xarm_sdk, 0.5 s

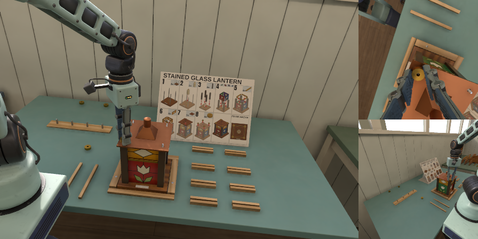R 241 -223 211, 1 -1 -100, 80 60 0, 23. Base. Camera -375 -400 657, 86 2 -51, 7 -99 8
arm.set_servo_cartesian([241.0, -222.9, 211.2, 179.9, 0.6, 127.1])
arm.set_gripper_position(143)
base.move(0.0, 0.0, 0.0)

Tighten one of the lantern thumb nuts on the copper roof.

arm.set_servo_cartesian([241.6, -224.2, 213.3, 179.3, 0.6, 64.6])
arm.set_gripper_position(1)
base.move(0.0, -0.1, 0.0)
